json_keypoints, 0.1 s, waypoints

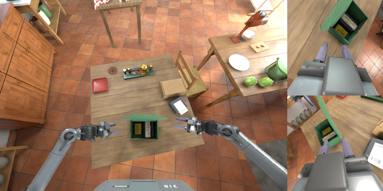R 306 -230 240, 23 81 -54, 92 -36 -15, 43. L 272 200 198, 18 -57 -80, -87 -48 14, 48. Base. Head 0 69. Camera 216 0 986, 36 0 -93, 0 -100 0
{"right": {"points": [279.2, -326.8, 304.7, 277.6, -218.5, 244.2, 335.4, -241.1, 234.8]}, "left": {"points": [250.6, 268.1, 294.3, 243.1, 184.0, 202.5, 301.8, 216.2, 193.1]}, "base": [0.0, 0.0, 0.000], "head": [-0.001, 1.199]}

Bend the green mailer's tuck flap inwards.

{"right": {"points": [315.6, -323.8, 311.7, 297.4, -211.0, 263.3, 359.2, -220.4, 258.8]}, "left": {"points": [287.4, 296.6, 297.1, 269.4, 203.7, 216.6, 331.8, 219.3, 210.5]}, "base": [0.1, 0.2, 0.000], "head": [0.002, 1.199]}
